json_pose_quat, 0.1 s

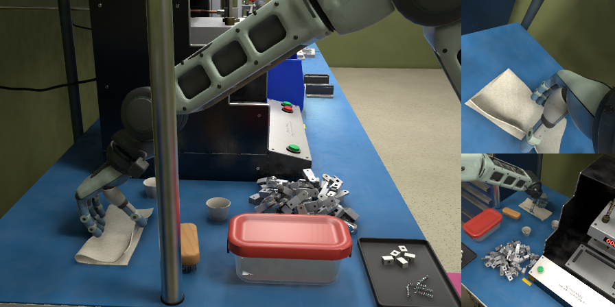R 968 -53 14, -7 0 -100, 100 0 -7, 57, tips 5 -23 96, 17 46 105, 3 46 105, -10 48 102, -23 49 92. Camera 721 669 434, 5 -93 -37, -100 -6 0
{"arm": {"position": [0.968, -0.053, 0.014], "rotation": [0.025, -0.706, -0.708, 0.022], "gripper": 0.057, "thumb": [0.005, -0.023, 0.096], "index": [0.017, 0.046, 0.105], "middle": [0.003, 0.046, 0.105], "ring": [-0.010, 0.048, 0.102], "little": [-0.023, 0.049, 0.092]}}

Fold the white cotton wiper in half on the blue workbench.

{"arm": {"position": [0.968, -0.053, 0.013], "gripper": 0.053, "thumb": [0.006, -0.023, 0.097], "index": [0.018, 0.046, 0.105], "middle": [0.003, 0.047, 0.106]}}
